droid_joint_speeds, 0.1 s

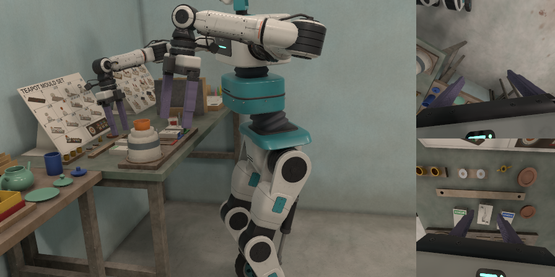R joints 80 28 -85 67 -88 89 74, 538 -175 66, -15 10 -98, -58 -81 0, 68. L joints 134 83 -119 116 -88 93 -134, 406 421 233, 20 6 -98, -26 97 0, 128. Torso joints 366. Base. Camera 571 1492 496, -22 -93 -29, -97 24 -6

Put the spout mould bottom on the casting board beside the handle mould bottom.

[-0.02, -0.02, -0.01, -0.04, -0.01, -0.02, -0.02, 0.47, 0.00, -0.01, 0.00, -0.01, 0.00, 0.00, 0.00, 0.00, 0.000, 0.000, 0.000, 0.00]
